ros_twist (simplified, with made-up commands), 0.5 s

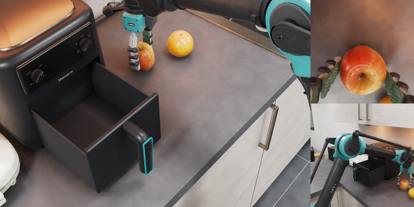R 890 -142 38, 0 0 -100, 34 -94 0, 72. Camera 222 472 819, 48 -47 -74, -73 -68 -5

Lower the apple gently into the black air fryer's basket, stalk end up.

twist: {linear: {x: -0.102, y: 0.038, z: 0.133}, angular: {x: 0.00, y: 0.00, z: -0.10}}
gripper: {position: 0.068}
